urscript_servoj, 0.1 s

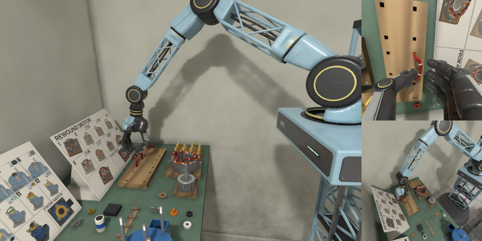R joints 37 54 21 92 -29 31 3, 769 -284 856, 14 -1 -99, 99 -8 14, 19, tips 0 -22 176, 30 20 178, 0 20 178, -30 20 178. Torso joints 564. Base. Camera 438 640 1292, 10 -95 -30, -99 -10 -4
servoj([0.6500, 0.9468, 0.3704, 1.6029, -0.5010, 0.5446, 0.0507])
rq_move(223)
set_thumb([0.000, -0.022, 0.176])
set_index([0.030, 0.020, 0.178])
set_middle([0.000, 0.020, 0.178])
set_ring([-0.030, 0.020, 0.178])
set_torso([0.564])
set_base([0.000, 0.000, 0.0000])

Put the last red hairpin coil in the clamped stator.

servoj([0.6481, 0.9504, 0.3681, 1.6011, -0.5009, 0.5425, 0.0526])
rq_move(222)
set_thumb([0.000, -0.023, 0.176])
set_base([0.000, 0.000, 0.0002])
